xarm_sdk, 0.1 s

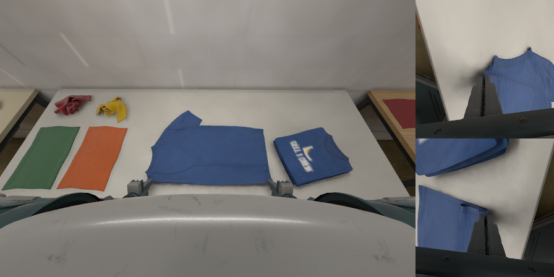R 268 -325 849, 58 -1 -81, -81 1 -58, 4. L 271 303 851, 58 -1 -81, 81 -1 58, 3. Base. Head 0 62. Camera 116 0 1627, 47 0 -88, 0 -100 0
right.set_servo_cartesian([267.8, -324.5, 849.4, -144.3, 0.1, -90.7])
right.set_gripper_position(24)
left.set_servo_cartesian([271.1, 302.9, 850.7, 144.4, 0.1, 89.5])
left.set_gripper_position(23)
base.move(0.0, 0.0, 0.0)
head.move(0.0, 62.0)

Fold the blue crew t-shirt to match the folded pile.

right.set_servo_cartesian([266.4, -324.6, 849.0, -143.9, 0.1, -90.6])
right.set_gripper_position(14)
left.set_servo_cartesian([270.1, 302.9, 850.1, 144.1, 0.1, 89.5])
left.set_gripper_position(16)
base.move(0.2, -0.1, 0.0)
